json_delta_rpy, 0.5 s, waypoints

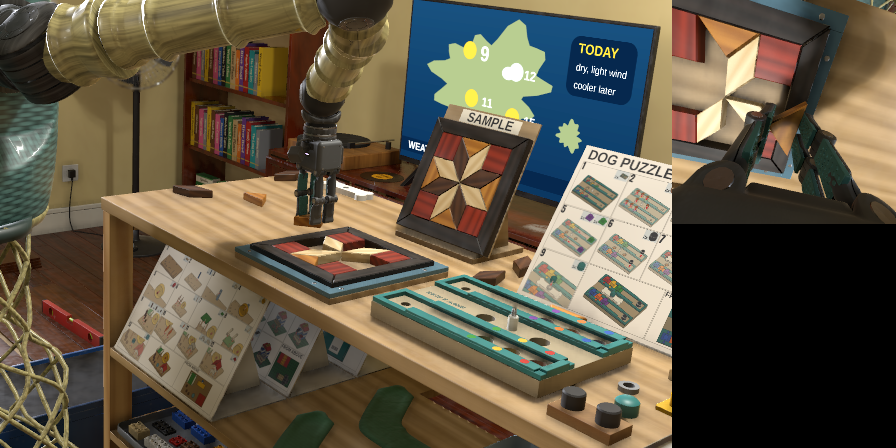R 571 -361 984, 1 1 -100, 18 98 1, 33. Base. Camera -740 -1576 1486, 72 64 -28, 68 -73 7

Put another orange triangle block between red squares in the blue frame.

{"arm": {"position": {"x": -8.0, "y": -16.4, "z": -15.0}, "rotation": {"roll": -0.7, "pitch": 0.1, "yaw": 2.7}, "grip": 0.20}, "base": {"forward": 0.0, "left": 0.1, "turn_left": 0.0}}
